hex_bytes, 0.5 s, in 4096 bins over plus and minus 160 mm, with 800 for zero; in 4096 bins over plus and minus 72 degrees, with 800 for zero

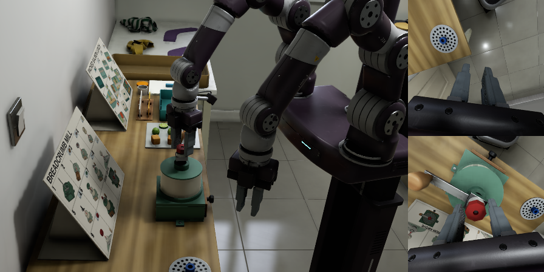R -17 659 1115, 0 100 0, 71 0 -70, 42. L 138 618 809, 1 100 0, 90 0 -43, 23. Base. Camera 869, 3 48 87, 100 -7 0

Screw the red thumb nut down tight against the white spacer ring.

8037FE8068007F81618EC800800800800800800C12800800800
